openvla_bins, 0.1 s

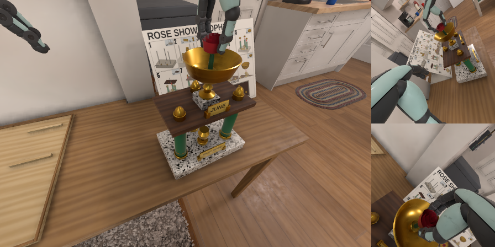R 45 -135 227, -1 70 72, -44 -65 62, 26, tips 12 16 104, 20 55 105, 6 54 106. L -210 -50 133, 3 68 73, -55 62 -56, 81, tips 12 25 95, 18 -103 96, 4 -103 97. Base. Head 0 21. Camera 374, 0 -68 -73

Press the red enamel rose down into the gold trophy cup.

128 127 127 128 128 128 39 128 120 130 129 132 129 128 131 130 128 128 128 128 128 128 255 128 128 128 128 128 128 128 128 128 128 128 128 128 128
